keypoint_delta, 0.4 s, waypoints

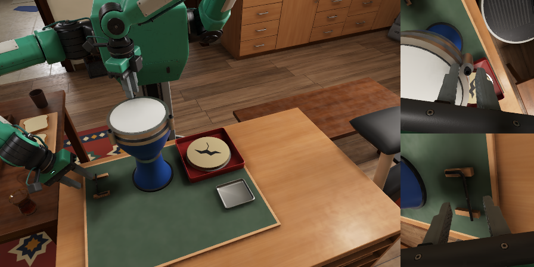R -399 683 538, 48 86 16, -82 51 -28, 43. L -222 453 688, 0 100 0, 31 0 95, 22. Base. Camera 753, -3 68 74, 100 4 0

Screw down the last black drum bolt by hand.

R500500501 L500502500494500479508500521 B500500500
